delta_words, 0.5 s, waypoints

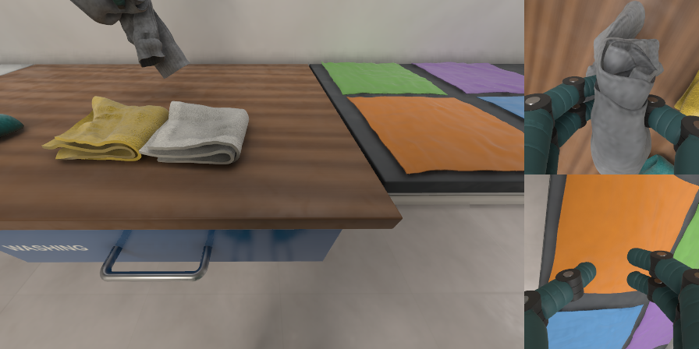R 320 47 209, -4 91 42, -33 -40 85, 27, tips 0 -22 145, 12 22 147, -12 21 147. L -249 4 448, -1 98 22, 31 21 -93, 13, tips 0 19 144, 12 -11 145, -12 -11 146. Base. Head 0 45. Camera 978, 0 71 71, 100 0 0

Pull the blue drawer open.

R right 0 close 1t500500500i500500500m500500500 L right 16 up 26 near 60 tipnear 1 ccw 14 tipright 1 close 13t500495498i500504499m500505498 B500500500
